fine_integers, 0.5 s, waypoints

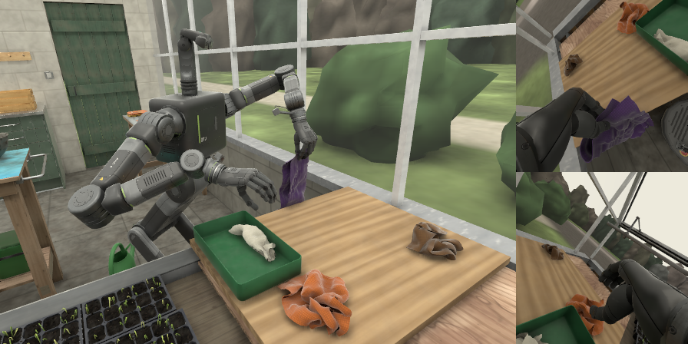R 451 -299 994, 57 8 -82, 82 9 57, 50, tips 15 14 124, 21 79 125, 4 79 126, -12 80 122, -27 81 109. L 417 131 988, -22 12 -97, -84 49 25, 0, tips 15 -38 125, 22 -52 126, 3 -50 126, -13 -47 122, -28 -49 110. Base. Camera 779 -998 1379, -41 84 -36, 90 43 -4
45053,-29888,99403,17795,19975,6345,5007,1488,1416,12428,2118,7918,12528,352,7928,12568,-1225,8008,12199,-2719,8129,10906,41739,13088,98818,14956,-25961,-3247,0,1535,-3819,12548,2218,-5178,12594,287,-5022,12638,-1260,-4681,12200,-2800,-4919,10956,0,0,0

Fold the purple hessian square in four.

45054,-29896,99382,17797,19982,6347,5018,1500,1390,12419,2115,7924,12525,356,7933,12564,-1222,8027,12202,-2713,8147,10903,45445,10629,97809,14696,-25782,-3847,0,1595,-5403,12003,2061,-4232,12227,392,-4432,12340,-1256,-4757,12191,-2792,-4916,10956,-3,14,-4
